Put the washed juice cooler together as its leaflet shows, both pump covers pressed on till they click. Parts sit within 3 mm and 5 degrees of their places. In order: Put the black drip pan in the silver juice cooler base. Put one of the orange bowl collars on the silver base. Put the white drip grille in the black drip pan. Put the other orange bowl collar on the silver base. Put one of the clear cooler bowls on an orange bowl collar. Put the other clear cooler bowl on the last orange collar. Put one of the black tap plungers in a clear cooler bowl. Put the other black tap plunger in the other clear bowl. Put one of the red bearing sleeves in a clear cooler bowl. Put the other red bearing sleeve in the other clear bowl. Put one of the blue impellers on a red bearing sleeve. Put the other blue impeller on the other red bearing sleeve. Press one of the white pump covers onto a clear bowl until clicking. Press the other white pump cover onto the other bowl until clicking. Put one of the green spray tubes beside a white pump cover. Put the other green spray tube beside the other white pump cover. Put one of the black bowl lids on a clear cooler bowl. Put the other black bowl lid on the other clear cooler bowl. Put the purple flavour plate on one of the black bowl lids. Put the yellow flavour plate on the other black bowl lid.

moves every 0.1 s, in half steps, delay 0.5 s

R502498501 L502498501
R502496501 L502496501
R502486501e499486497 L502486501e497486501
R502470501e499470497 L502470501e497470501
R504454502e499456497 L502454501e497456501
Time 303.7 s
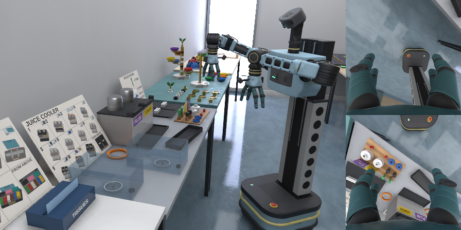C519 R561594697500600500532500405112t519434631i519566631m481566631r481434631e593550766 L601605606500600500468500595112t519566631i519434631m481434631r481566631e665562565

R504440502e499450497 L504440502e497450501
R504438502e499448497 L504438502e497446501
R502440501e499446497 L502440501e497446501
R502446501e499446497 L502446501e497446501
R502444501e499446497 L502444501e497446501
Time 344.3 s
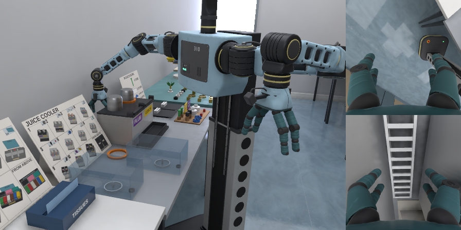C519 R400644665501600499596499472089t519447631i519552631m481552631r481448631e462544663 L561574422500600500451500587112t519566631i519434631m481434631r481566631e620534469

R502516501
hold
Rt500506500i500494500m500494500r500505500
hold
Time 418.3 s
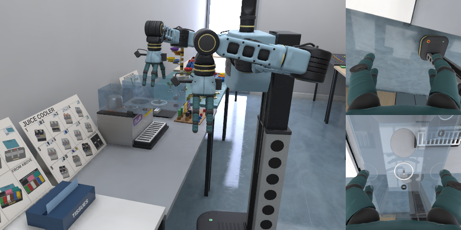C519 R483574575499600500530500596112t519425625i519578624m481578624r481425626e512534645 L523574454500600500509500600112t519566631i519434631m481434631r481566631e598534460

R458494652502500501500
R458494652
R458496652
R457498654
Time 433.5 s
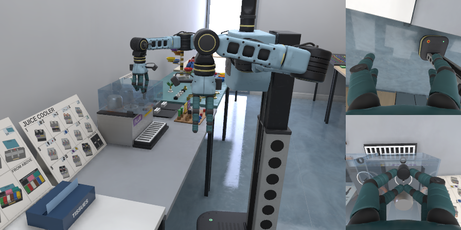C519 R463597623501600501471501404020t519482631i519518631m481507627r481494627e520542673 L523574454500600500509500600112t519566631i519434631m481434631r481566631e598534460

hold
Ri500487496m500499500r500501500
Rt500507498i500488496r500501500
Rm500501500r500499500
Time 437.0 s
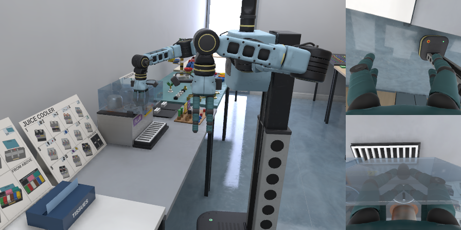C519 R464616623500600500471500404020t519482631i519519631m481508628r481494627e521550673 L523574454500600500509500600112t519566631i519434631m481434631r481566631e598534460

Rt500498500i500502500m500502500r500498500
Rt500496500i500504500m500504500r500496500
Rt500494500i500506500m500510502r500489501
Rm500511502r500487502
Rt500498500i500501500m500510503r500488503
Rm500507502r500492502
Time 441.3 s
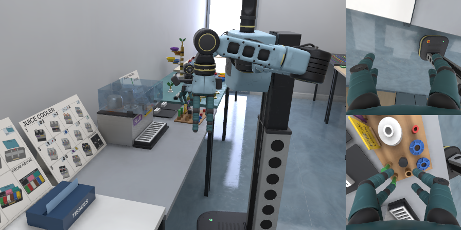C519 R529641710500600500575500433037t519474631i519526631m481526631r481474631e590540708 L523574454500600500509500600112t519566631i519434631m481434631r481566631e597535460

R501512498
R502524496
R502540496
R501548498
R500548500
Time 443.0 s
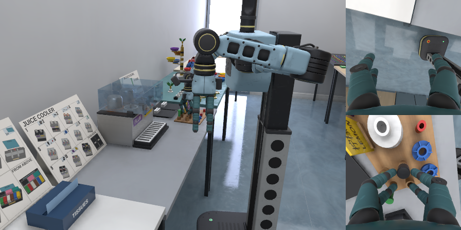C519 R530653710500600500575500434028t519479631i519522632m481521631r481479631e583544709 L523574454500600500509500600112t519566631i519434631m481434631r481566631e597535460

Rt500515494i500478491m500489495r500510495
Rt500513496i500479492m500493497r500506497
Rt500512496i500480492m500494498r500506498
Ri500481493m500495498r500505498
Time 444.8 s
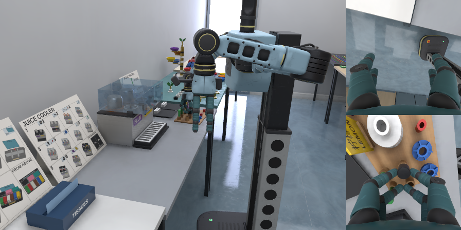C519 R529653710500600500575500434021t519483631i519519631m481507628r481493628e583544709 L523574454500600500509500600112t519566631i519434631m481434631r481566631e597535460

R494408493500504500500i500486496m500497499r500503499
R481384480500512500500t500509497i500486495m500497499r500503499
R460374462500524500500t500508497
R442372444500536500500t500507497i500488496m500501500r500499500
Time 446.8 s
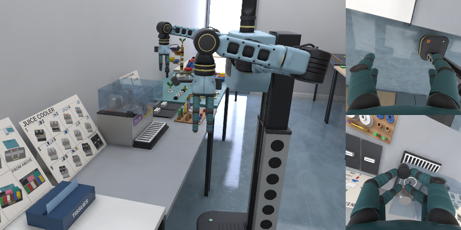C519 R489577674500600501502501400021t519483631i519520632m481510629r481490629e557537705 L523574454500600500509500600112t519566631i519434631m481434631r481566631e597535460

R502598501t500508498i500488496m500497499r500503499
R502568501t500509497i500486495m500495498r500505498
R503544499t500510497i500485495m500494498r500506498
R502526501t500509497i500486495m500497498r500503498
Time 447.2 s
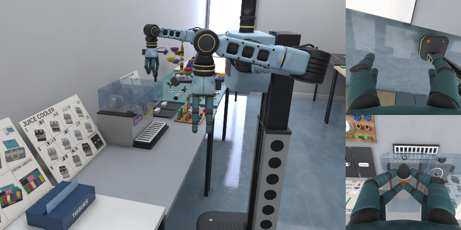C519 R475584661501600501473501404021t519482631i519519631m481510629r481490629e542538697 L523574453500600500509500600112t519566631i519434631m481434631r481566631e598535460

R502512501t500508498i500487496m500500499r500500499
Rt500507498i500489496m500502500r500498500
Rt500506498m500502501r500498501
hold
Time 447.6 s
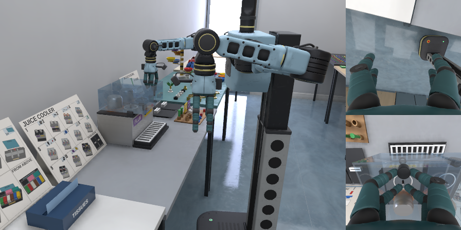C519 R474602661501600500472500404021t519483631i519519631m481509628r481492628e541544696 L523574454500600500509500600112t519566631i519434631m481434631r481566631e598535460

Rt500507497i500488496m500499500r500501500
R504500502t500508497
R507504503498502499500i500487496
R508506506t500509497i500486495m500498499r500502499
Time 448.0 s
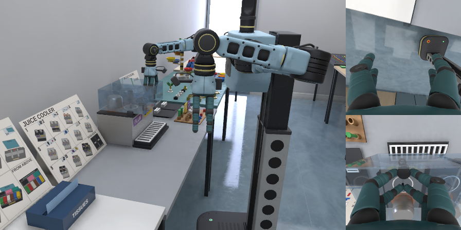C519 R474606660500600500472500404021t519483631i519519631m481508627r481492627e541546696 L523574454500600500509500600112t519566631i519434631m481434631r481566631e598535460

R508510506m500498499r500502499
R505512504
R504512502
R502512501
R502512501
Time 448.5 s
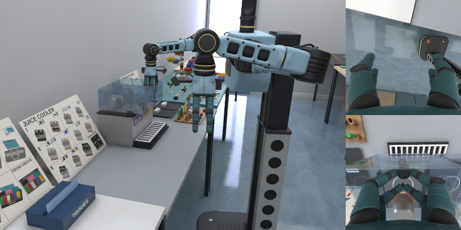C519 R474606661500600500472500404021t519483631i519519631m481508628r481492628e542546696 L523574454500600500509500600112t519566631i519434631m481434631r481566631e598535460

R502514501
R502514501
R502514501
R502512501
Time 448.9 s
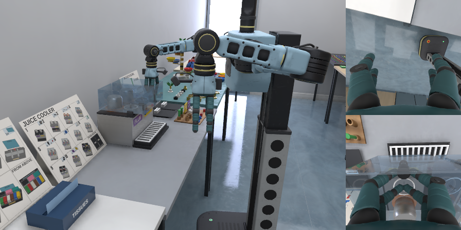C519 R475608661500600499471500404021t519483631i519519631m481507627r481493627e542546697 L523574454500600500509500600112t519566631i519434631m481434631r481566631e598535460

R502512501
R502512501
R502514501
R503514499
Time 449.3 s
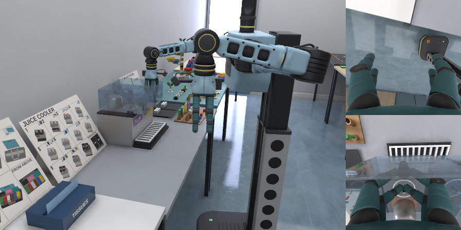C519 R475610661500600499471500404021t519483631i519519631m481507627r481493627e542547697 L523574454500600500509500600112t519566631i519434631m481434631r481566631e598535460

R504514500
R504512502
R504512502
hold
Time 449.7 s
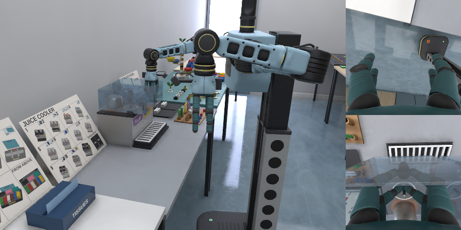C519 R475613661501600500471500404021t519483631i519519631m481507627r481493627e542548696 L523574454500600500509500600112t519566631i519434631m481434631r481566631e598535460

hold
hold
Rt500504499i500493498m500499500r500501500
Rt501500500i500501500m500499500r500499500
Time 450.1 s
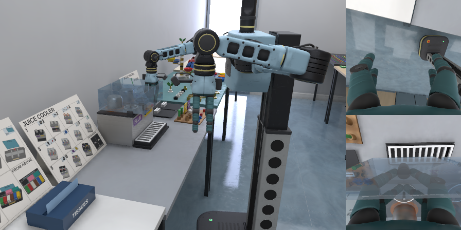C519 R475615661500600500471500404021t519483631i519519631m481507627r481493627e542549696 L523574454500600500509500600112t519566631i519434631m481434631r481566631e598535460

Rt500498500i500502500m500502500r500498500
Rt500496500i500504500m500505500r500496500
Rt500494500i500506500m500511502r500490502
Rt500495500i500504500m500512503r500488503
Rt500498500i500501500m500510503r500489503
Rm500507502
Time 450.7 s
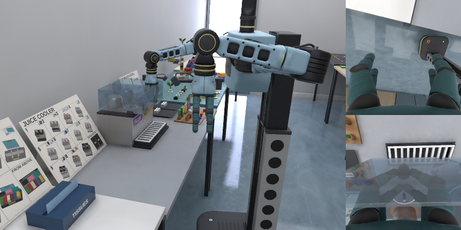C519 R475616661501600499471500404023t519482631i519520631m481507628r481492628e542549696 L523574454500600500509500600112t519566631i519434631m481434631r481566631e598535460

Rm500505501r500495501
hold
hold
R502482501e499484502
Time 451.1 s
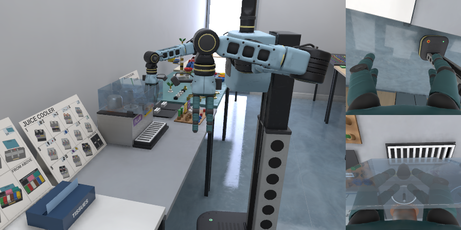C519 R475616661500600499471500404034t519476631i519525631m481518630r481482630e542549696 L523574454500600500509500600112t519566631i519434631m481434631r481566631e598535460

R502458501e497482501
R502422501e502470505
R504394502500498500500i500499500m500499500r500501500
R508374506500490500500t500504499i500493498m500493498r500507498
R518370513500478500500t500502500i500497500m500498500r500502500
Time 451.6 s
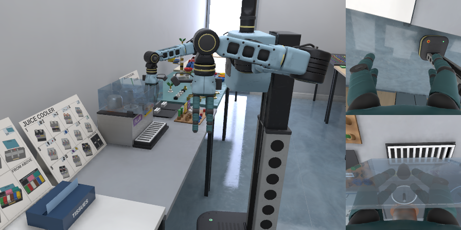C519 R475616661500600500471500404033t519476631i519525631m481523631r481477631e542549696 L523574454500600500509500600112t519566631i519434631m481434631r481566631e598535460

R537402528501454498500t500505499i500492498m500492498r500508498
R557442544501430498500t500499501i500501501m500501501r500499501
R568478554501412498500t500499501m500502501r500498501
R573494556499406497500i500503501
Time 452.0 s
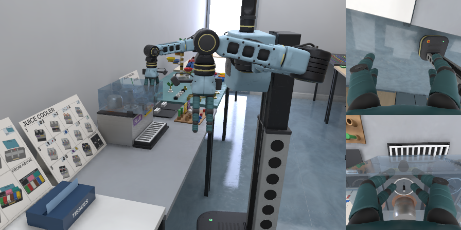C519 R475605661500600499471499404033t519476631i519524631m481524631r481476631e543545697 L523574454500600500509500600112t519566631i519434631m481434631r481566631e598535460

R573504556501404498500
R574510554501404498500
R574522554501406498500
R574534554501406498500
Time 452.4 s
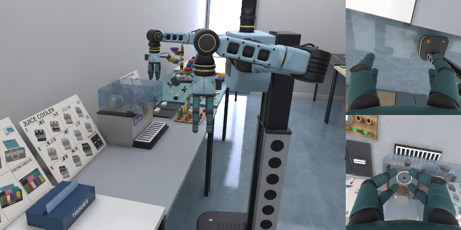C519 R480587665500600500494500400023t519480630i519519630m481518630r481482630e548540701 L523574454500600500509500600112t519566631i519434631m481434631r481566631e598535460

R571548555500406500500
R571558555500406500500
R571566555500406500500
R574568554501406498500
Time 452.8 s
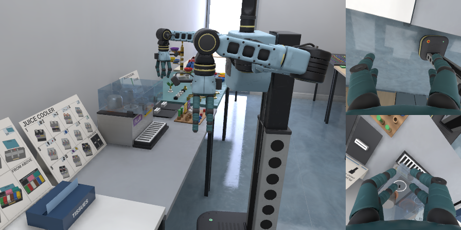C519 R492587675500600500549500413027t519478631i519521631m481521631r481479631e562539706 L523574454500600500509500600112t519566631i519434631m481434631r481566631e598535460

R574570554500406500500
R572570553500406500500e571492493
R571572555502406501500e566492491
R572572553502406501500e561492488
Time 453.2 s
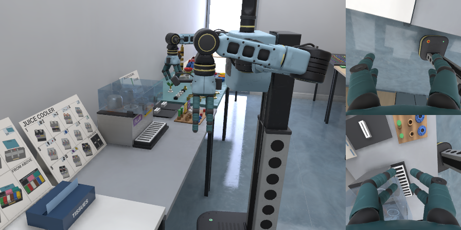C519 R505595684500600500588500453027t519478631i519521631m481521631r481479631e577539709 L523574454500600500509500600112t519566631i519434631m481434631r481566631e597535460

R572572553500406500500e550490488
R572572553500406500500e545488488
R571570555500406500500e538488489
R572570553502406501500e534488489
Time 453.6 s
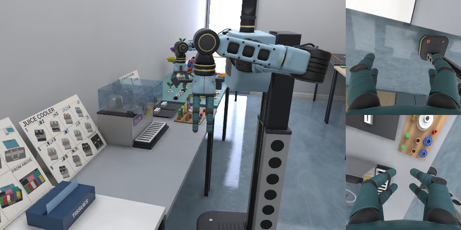C519 R517607694500600500600500508027t519478631i519521631m481521631r481479631e590538708 L523574454500600500509500600112t519566631i519434631m481434631r481566631e597535460

R572570553502406501500
R572572553500406500500
R571572555500406500500
R571570555500406500500
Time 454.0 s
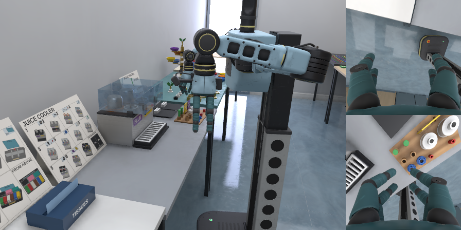C519 R529620703500600500580500560027t519478631i519521631m481521631r481479631e600536706 L523574454500600500509500600112t519566631i519434631m481434631r481566631e597535460

R569568552502410501500e497504501
R562562547502418501500e497512503
R549548536502434501500e495508502
R534532527500452500500e492504503
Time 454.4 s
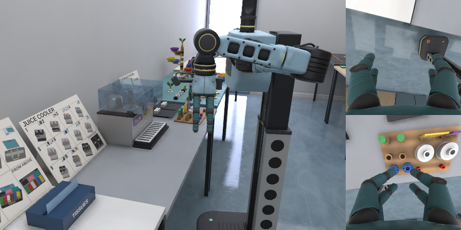C519 R542633712500600500535500594027t519478631i519521631m481521631r481479631e604534705 L523574454500600500509500600112t519566631i519434631m481434631r481566631e598535460

R520518514e495502502
R508506506500488500500
hold
R500500500
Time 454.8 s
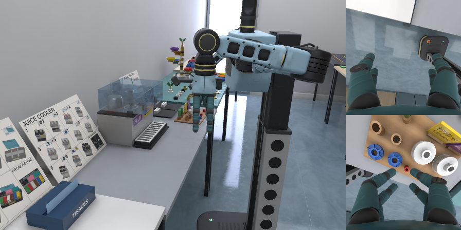C519 R554645721500600500481500598027t519478631i519521631m481521631r481479631e603535705 L523574454500600500509500600112t519566631i519434631m481434631r481566631e597535460

hold
R500502500
R497510501
R494522499503500499500
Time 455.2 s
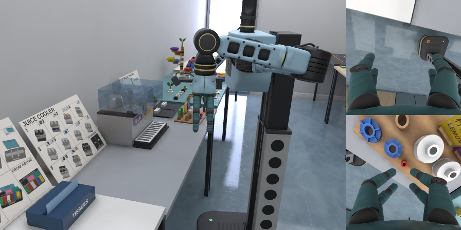C519 R558650725500600499461501592027t519478631i519521631m481521631r481479631e602536706 L523574454500600500509500600112t519566631i519434631m481434631r481566631e597535460

R491538500
R493548501
R497548501
R500538500
R502522501
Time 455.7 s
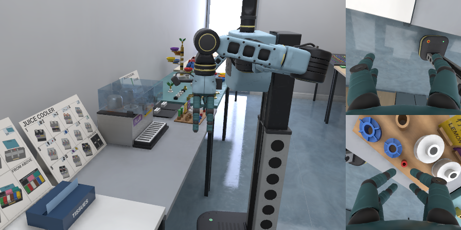C519 R558650725500600499460500592027t519478631i519521631m481521631r481479631e602536706 L523574454500600500509500600112t519566631i519434631m481434631r481566631e598535460

hold
R500502500
Rt500506500i500495500m500495500r500505500
hold
